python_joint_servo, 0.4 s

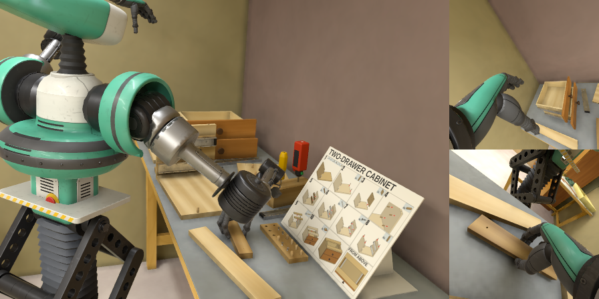R joints 13 56 -20 94 90 -100 -114, 324 -329 16, 0 0 -100, -64 77 0, 35, tips 15 21 124, 24 71 125, 6 71 125, -9 40 62, -21 39 56. L joints 120 21 -56 15 73 -70 -10, 701 314 600, 34 -18 -92, -93 7 -36, 96, tips 15 12 123, 21 -106 124, 4 -106 125, -13 -107 122, -28 -104 102. Torso joints 319. Base. Camera -737 -823 646, 85 44 -30, 47 -88 5
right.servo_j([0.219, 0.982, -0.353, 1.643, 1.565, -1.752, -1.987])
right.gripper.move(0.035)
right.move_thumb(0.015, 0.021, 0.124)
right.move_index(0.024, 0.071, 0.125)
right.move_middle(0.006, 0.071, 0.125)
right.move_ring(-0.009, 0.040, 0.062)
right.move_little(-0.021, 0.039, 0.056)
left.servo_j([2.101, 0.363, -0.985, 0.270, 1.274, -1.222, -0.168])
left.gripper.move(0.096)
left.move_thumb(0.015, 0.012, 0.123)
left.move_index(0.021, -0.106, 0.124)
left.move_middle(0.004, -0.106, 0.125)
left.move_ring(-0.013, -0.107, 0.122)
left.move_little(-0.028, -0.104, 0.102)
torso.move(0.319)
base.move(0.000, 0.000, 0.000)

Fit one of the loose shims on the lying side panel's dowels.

right.servo_j([0.219, 0.991, -0.344, 1.658, 1.576, -1.760, -1.975])
right.gripper.move(0.020)
right.move_thumb(0.016, 0.041, 0.119)
right.move_index(0.023, 0.060, 0.123)
right.move_middle(0.006, 0.060, 0.122)
right.move_ring(-0.010, 0.041, 0.057)
right.move_little(-0.021, 0.041, 0.053)
left.servo_j([2.100, 0.365, -0.985, 0.273, 1.274, -1.223, -0.167])
